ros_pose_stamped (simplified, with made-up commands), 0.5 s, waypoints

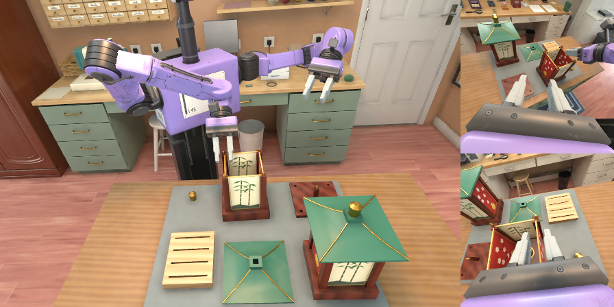R 456 -110 207, 67 -37 -64, -48 -88 0, 29. L 485 206 324, 36 -75 -56, -90 -44 0, 44. Base. Camera 1050 -403 733, -70 37 -61, 51 86 -7
right_pose: {position: {x: 0.4559, y: -0.1102, z: 0.2070}, orientation: {x: 0.877, y: -0.226, z: 0.412, w: 0.105}}
right_gripper: {position: 0.0291}
left_pose: {position: {x: 0.4847, y: 0.2062, z: 0.3239}, orientation: {x: 0.748, y: -0.468, z: 0.399, w: 0.250}}
left_gripper: {position: 0.0440}
base: {forward: 0.0000, left: 0.0000, turn_left: 0.000}

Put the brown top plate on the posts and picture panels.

right_pose: {position: {x: 0.4215, y: -0.1509, z: 0.3044}, orientation: {x: 0.913, y: 0.044, z: 0.405, w: -0.012}}
left_pose: {position: {x: 0.5680, y: 0.1647, z: 0.1205}, orientation: {x: 0.846, y: -0.264, z: 0.442, w: 0.139}}
